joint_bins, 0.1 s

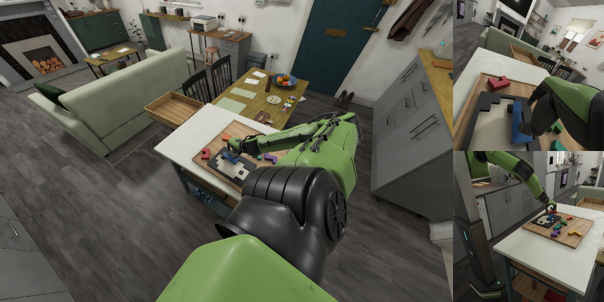R joints -42 73 105 -30 96, 375 -481 96, 17 4 -98, 88 -45 14, 25, tips 15 19 124, 15 74 126, 6 44 75, -10 40 66. Torso joints 862. Base. Head -53 52. Camera 95 -61 751, 37 -50 -78, -80 -60 0

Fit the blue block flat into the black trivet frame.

123 133 118 151 120 65 128 128 128 128 128 128 128 128 128 128 128 128 128 128 128 128 128 128
